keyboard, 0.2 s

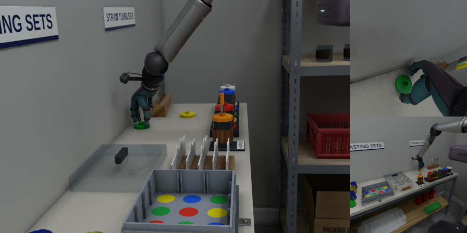R -135 360 1366, 0 100 0, -50 0 87, 61, tips 15 9 124, 23 85 125, 6 85 125, -10 40 66, -21 39 60. Base. Camera 385, -1 25 97, 100 5 0

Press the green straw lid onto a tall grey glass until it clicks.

> a1 f6 x8 thumb 0 2 0 index 0 -2 0 middle 0 -3 0
